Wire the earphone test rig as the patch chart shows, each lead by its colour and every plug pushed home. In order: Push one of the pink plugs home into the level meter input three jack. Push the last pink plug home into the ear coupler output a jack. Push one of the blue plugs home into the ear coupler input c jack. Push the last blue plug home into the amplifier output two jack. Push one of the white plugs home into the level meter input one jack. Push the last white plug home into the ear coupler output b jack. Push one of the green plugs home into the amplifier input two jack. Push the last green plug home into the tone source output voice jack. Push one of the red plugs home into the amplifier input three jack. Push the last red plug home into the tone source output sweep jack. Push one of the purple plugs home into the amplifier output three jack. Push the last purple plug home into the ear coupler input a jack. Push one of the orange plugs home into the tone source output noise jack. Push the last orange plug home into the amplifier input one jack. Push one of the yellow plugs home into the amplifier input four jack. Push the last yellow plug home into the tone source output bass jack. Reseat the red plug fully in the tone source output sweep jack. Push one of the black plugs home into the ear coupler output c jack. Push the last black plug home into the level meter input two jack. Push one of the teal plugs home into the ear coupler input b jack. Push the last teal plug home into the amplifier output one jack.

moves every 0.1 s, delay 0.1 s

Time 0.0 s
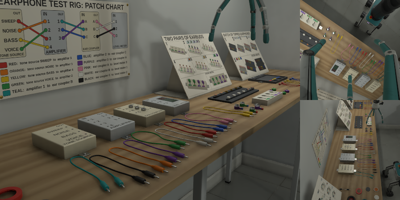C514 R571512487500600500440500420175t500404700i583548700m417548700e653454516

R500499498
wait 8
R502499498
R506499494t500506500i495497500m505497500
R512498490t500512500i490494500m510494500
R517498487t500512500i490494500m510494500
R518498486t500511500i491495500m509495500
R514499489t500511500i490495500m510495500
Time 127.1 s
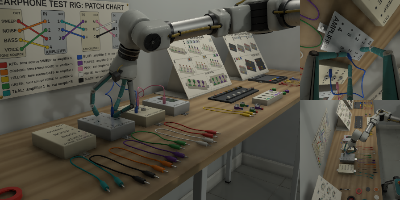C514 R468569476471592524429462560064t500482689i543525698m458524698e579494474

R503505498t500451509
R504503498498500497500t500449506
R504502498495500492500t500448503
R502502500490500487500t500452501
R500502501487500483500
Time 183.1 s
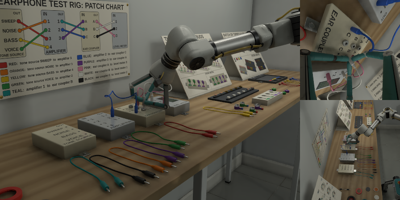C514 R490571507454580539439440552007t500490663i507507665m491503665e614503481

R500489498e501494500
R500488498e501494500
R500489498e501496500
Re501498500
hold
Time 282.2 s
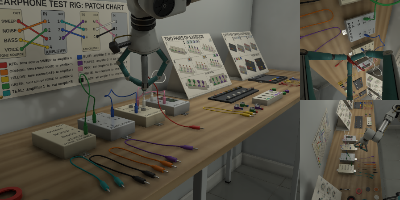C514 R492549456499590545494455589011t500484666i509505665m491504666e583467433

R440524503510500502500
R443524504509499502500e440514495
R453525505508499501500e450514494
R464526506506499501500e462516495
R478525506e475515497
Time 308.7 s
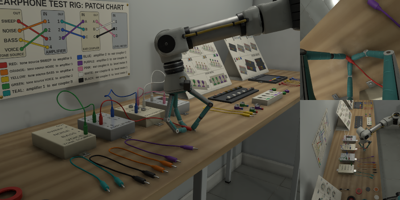C514 R528585467522597494406522525015t500481666i510505667m490505667e595491436

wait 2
Ri496498498m504498498
hold
Rt500505498i495497497m505497497
hold
Rt500506498i494496497m506496497
Ri493496496m507496496
hold
Rt500507498i492496496m508495496
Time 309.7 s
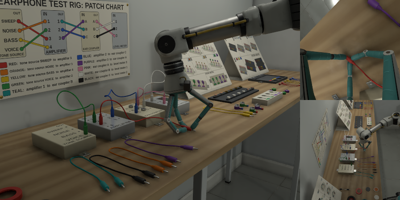C514 R528585467522597494406522525013t500482665i509505666m491505666e595491436

hold
Ri491495495m509495495
R500500499t500508497i490494494m511494494
R500498499i489494494
R499493498500501501500t500508497
R498487498
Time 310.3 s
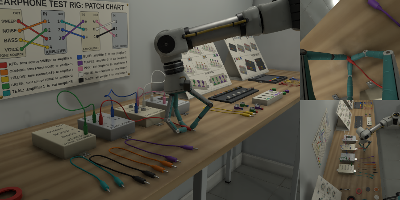C514 R528585467522597494406523525011t500484664i509505666m491505666e595491436

R493479497502503502500t500508497
R488470496504505504500
R480462495506508506500
R472456494508511508500
R466452492509514509500e499485499
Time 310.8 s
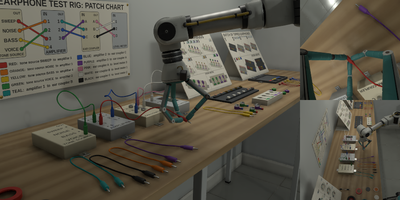C514 R523575466517599497407517532010t500484665i509504666m491504666e596489435

R462449491510516510500
R460448491510516511500
R459448491511516512500
R458451490511516512500
R456454489511516512500t500508495
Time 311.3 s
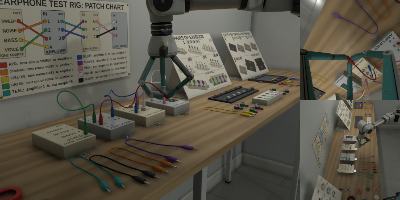C514 R508556464503600509414499552010t500484665i509504666m491504666e595483435

R453462487510517512500e480486501
R449471485510516512500
R445481483510516511500
R441490481510516511500
R438495479511516511500
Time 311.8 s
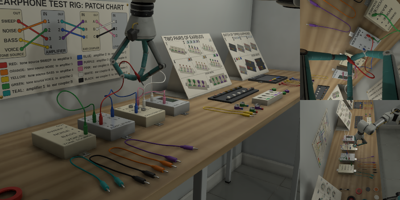C514 R487544461492597523430478568010t500484665i509505666m491504666e587478435

R437498478511515511500e452496499
R437499478511515512500
R437500478510515512500
R437500478510515512500
R436500478510515511500e439501488
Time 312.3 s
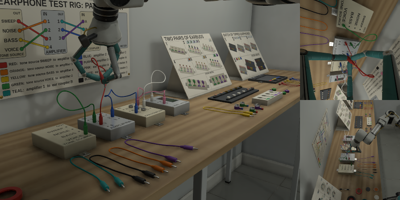C514 R462543454485591539450459576010t500484665i509505666m491504666e567476435

R439502479510514511500
R443505481510514510500
R453513485508511509500
R463520490507509507500
R476529496
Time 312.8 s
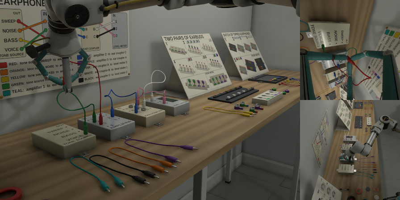C514 R439545448482583552470445578010t500484665i509505666m491504666e544477429

R487536500503503503500e483520496
R495541504t500509495i490495495m510495495
R499541506
R503536509
R505529511t500509496i488493493m512493493
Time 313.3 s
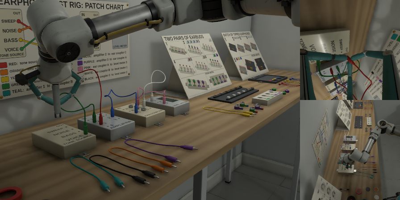C514 R435560449482581556475441577010t500485665i509505666m491505666e537485428

R507521513
R508513513
R507508511
R506503508
hold
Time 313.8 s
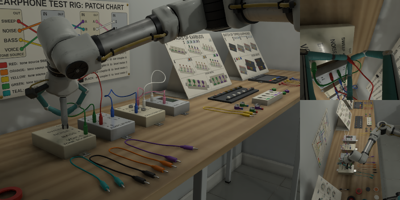C514 R437567454482581556475441577010t500484665i508504666m491504666e539490429

R502500502
hold
hold
hold
R500500500501500500500e497498499
R499502501502500499500e496499498
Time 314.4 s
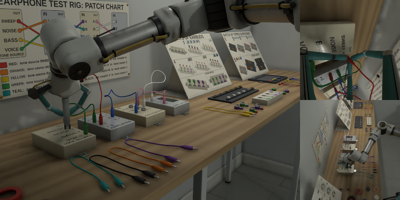C514 R438568456482581556475441577010t500484665i508504666m491504666e540490430

R499504502
R499505501502500499500
R500506499
R501506497
R501505494
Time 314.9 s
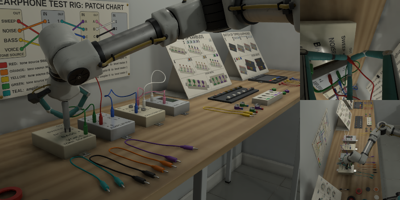C514 R438570456482580558475440576010t500484665i508504666m491504666e539491429

R502504493
R502506494
R502508495
R501508496
R501508498
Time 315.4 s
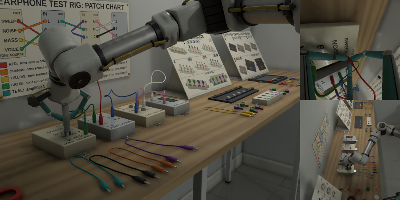C514 R438572455482580558475440576006t500487664i507504665m493504665e539492429

hold
hold
hold
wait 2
R500503500
R500502500
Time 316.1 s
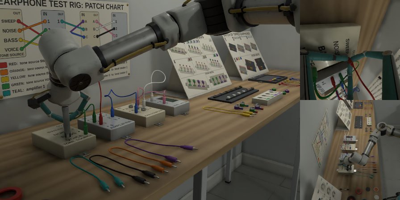C514 R438572455482580558475440576006t500488663i507505664m493505664e539492429

hold
R500502501
R500504501
R500505501
R500506501
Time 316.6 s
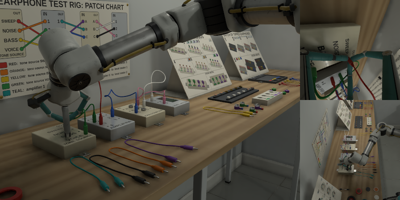C514 R438573455482580557475440576006t500488663i507504665m493504665e539492429

R500505500
hold
hold
hold
R500499499
hold
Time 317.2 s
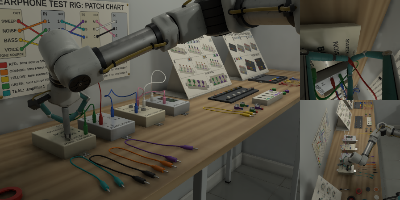C514 R438573455482580558475440576006t500488663i507505664m493505665e538493429

hold
hold
R500499499
hold
hold
R500499499
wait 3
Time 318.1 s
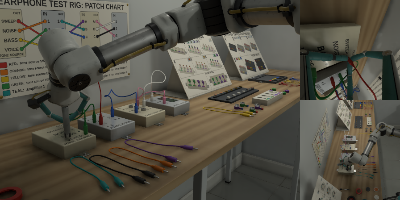C514 R438573455482580557475440576006t500487663i507504665m493504665e539493429

hold
R500499499
R500500499t500506498i490494495m511494495
R500503500t500502500i496497498m505497498
R500505500t500497503i505502501m496503501
Rt500494504i510505502m491505502
R500505501t500493504i510505502m490505502
Rt500492504i506504501
Rt500491504m498501500
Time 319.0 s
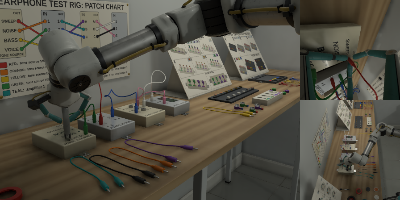C514 R438573455482580558475440576022t500486665i517509667m484509667e539493429

Rt500491505
Rt500491505i499500500
R501503499t500490506
R501502499t500489506
R501502499t500489506
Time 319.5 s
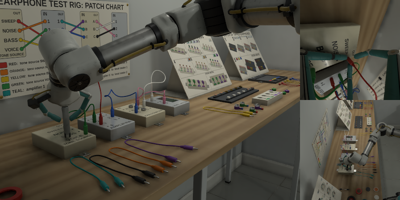C514 R438573455482580557475440576024t500484665i517510667m483510667e539493429

R501501499500500500500t500489506
R502499498496500499500t500489506
R502497496492500497500
R503494495486500495500t500490505
R503492493483500495500
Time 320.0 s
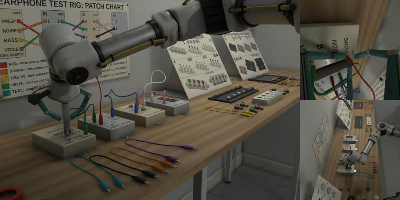C514 R438572455484583553474445579027t500479669i517510667m483510667e539492429

R502491493483500495500t500494502
R502492494487500497500t500498500
R501493496492500498500t500504497
Rt500507496
Rt500507497
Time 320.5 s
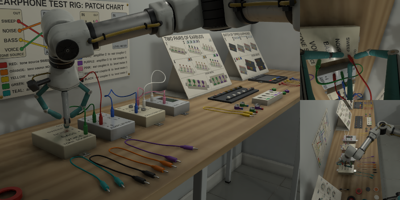C514 R439570452488592536471462588029t500476669i517510667m483510667e539490429

hold
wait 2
Rt500504500i497498500m503498500
Rt500505500i496497500m504498500
Rt500505500i496497500m504498500
Rt500505500i496497500m504498500
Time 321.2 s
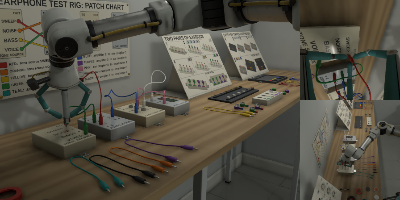C514 R439570452489593536471462588020t500484668i514508667m485508667e539490429

Rt500505500i496498500m504498500
Rt500505500i496498500m504498500
Rt500501500i499500500m501499500
Rt500505497i493496497m506496497
Rt500510493i488493492m512493492
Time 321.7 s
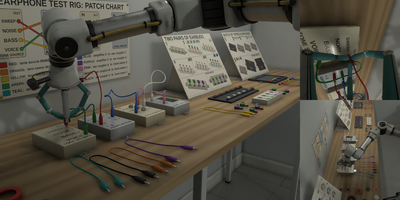C514 R439570452489593536471462588009t500491668i510506668m490506668e539490429

Rt500512493i485492491m515492491
Rt500508495i488494493m512494493
R500499498m512494494
Rt500506497i489494494m511494494
hold
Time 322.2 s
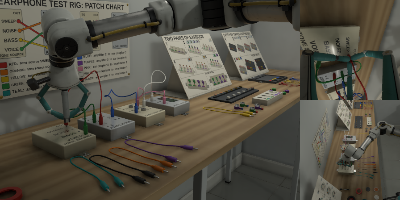C514 R439570452489593536471462588005t500494665i509505667m490505667e539490429

Ri490495494
Rt500505497m510495495
Ri490495495
hold
R500500498
R500502498i491495495
R501504498
R501506498
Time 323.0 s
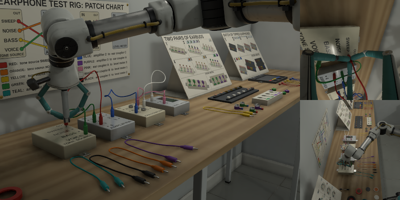C514 R439570452488592536471462588005t500494665i509505667m490505667e539490429

R501509498e497502499
R501511498e497503499
R501513498i490494495
R501513498t500505497i489494494m511494494
R501513499t500506498i488493494m512493494
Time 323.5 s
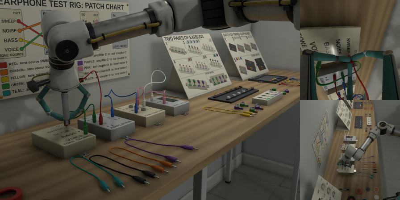C514 R439571452488592537472462588005t500495664i509505667m490506666e538490429

Rt500506498i487492493m513492493
Ri486492492m514491493
hold
Rt500504499i487492492m513492493
hold
Ri487492493
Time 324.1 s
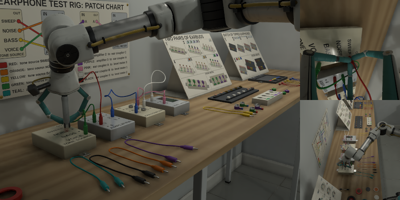C514 R439573452488592536472462588004t500497662i509506667m490506667e538491429

Rt500502502i489493495m511493496
R501503499t500493512i500500511m500499511
R501501499t500468530i519511525m481510525
R501499499t500455531i537522529m464522529
R501496499t500449526i537521520m464521520
R501503498t500448516m480512507
R502505496t500448510i506503501
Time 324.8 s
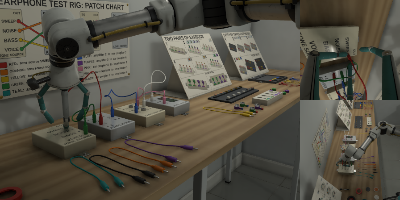C514 R439569452487592537472461588065t500483689i543525699m457525698e539489429

R502503496498500498500t500447507m498501500
R502501495496500497500t500447504
R502500497490500495500t500450502i499500500
R501500499485500494500m501500500
R500500501480500493500
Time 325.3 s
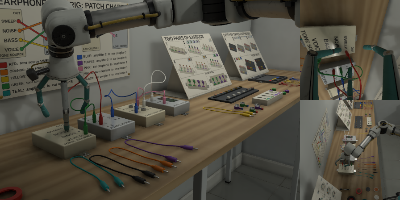C514 R439565453489594533472466589092t500456698i549528700m451528700e538487428

R500499501479499493500
R499495501480499493500t500488499
R499491501483499495500t500503500
R499491499488500497500t500517502
Rt500518502
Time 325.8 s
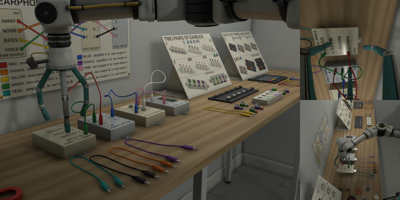C514 R439564452499600506469494595112t500425698i548528700m452528700e530488424

Rt500513501
R501498499
hold
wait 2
R501496498
R501494498
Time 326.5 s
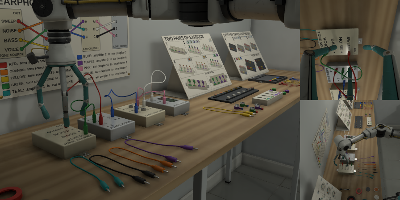C514 R439563452500600500469500595099t500443700i548528700m452528700e528488423

R500492498
R500492498
R500492499
R501491499
R501491499
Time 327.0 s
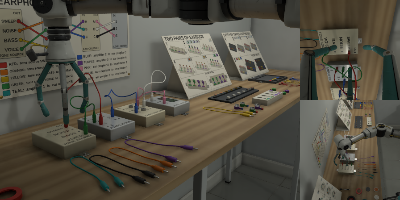C514 R439561452500600500469500595099t500443700i548528700m452528700e528487423

R501491498e496495498
R500491498
R500491498
R501491498
R501491498
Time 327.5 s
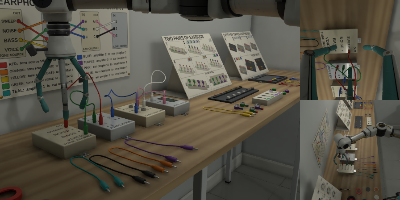C514 R439558452500600500469500595099t500443700i548528700m452528700e528485423

R501491498
R500491498
R500491499
R500491499
R500491498
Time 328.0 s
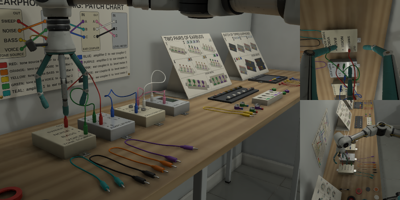C514 R439555452500600500469500595099t500443700i548528700m452528700e528483422

R501491498
R501491498
R501491498
R501491498
R500491498
